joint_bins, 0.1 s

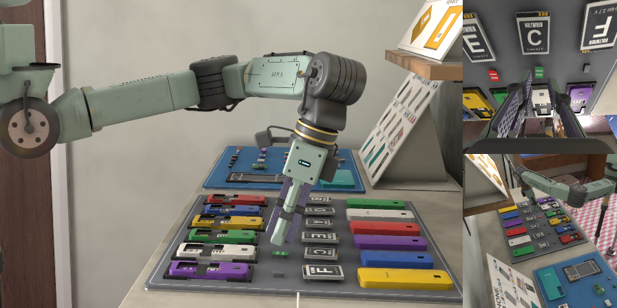R joints -21 101 86 88 -115 -104 -57, 664 -209 53, -29 7 -95, -23 -97 0, 25. Torso joints 588. Base. Camera 551 -1239 369, 3 98 -19, 100 -3 1

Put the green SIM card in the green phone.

128 128 128 128 129 128 129 52 128 128 128 128
